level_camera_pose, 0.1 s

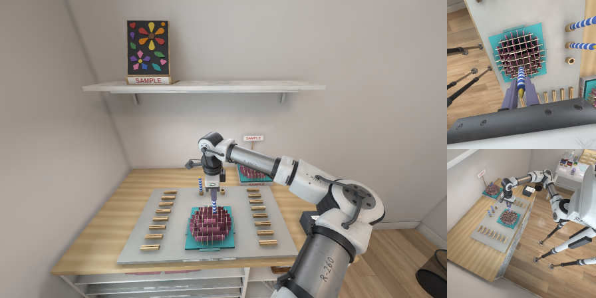R -37 439 418, 1 100 0, -4 0 100, 15. Base. Camera 653, 0 49 87, 100 0 0
R491610354501600500496500600015 B500500500

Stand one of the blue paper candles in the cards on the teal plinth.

R491611354500600500496500600013
